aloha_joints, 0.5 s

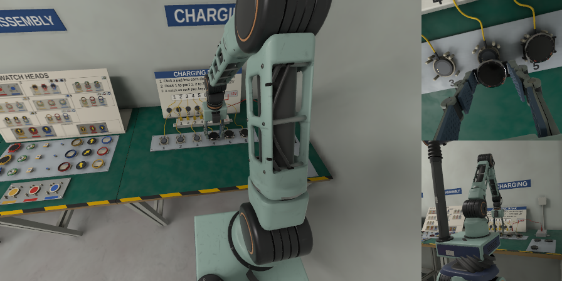R joints -3 30 6 111 -4 39 8, 481 57 61, 0 0 -100, 5 -100 0, 56. Torso joints 323. Base. Camera -5 127 651, 60 -7 -80, -11 -99 0
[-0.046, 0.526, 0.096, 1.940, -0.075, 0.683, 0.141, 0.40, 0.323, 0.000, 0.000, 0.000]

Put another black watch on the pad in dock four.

[-0.062, 0.561, 0.083, 1.880, -0.070, 0.700, 0.182, 0.34, 0.323, 0.000, 0.000, 0.000]
